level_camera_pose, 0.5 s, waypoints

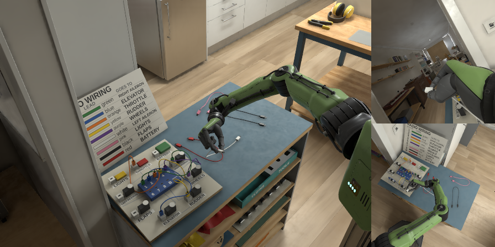R 77 869 852, 32 29 -90, -85 -32 -41, 0, tips 15 36 124, 16 58 126, 6 45 63, -10 43 56. Base. Camera 1941, -3 66 75, 100 4 0
R519717463532529410415468459000t500500500i500500500m500500500r500500500 B500500500

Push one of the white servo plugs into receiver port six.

R519717463532529410415467459001t502508498i501491497m500500499r500500499
